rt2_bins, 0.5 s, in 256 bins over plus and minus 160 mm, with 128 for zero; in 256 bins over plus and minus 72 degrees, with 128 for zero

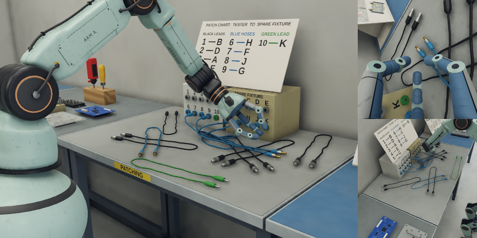R 580 -217 67, 20 -76 -62, -14 60 -79, 27, tips 0 -22 146, 19 11 147, -19 11 146. Base. Camera -370 -846 415, 67 69 -26, 71 -70 -4

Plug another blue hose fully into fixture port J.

0 140 88 105 128 128 128 229 128 129 128 126 127 128 130 127 128 128 128 128
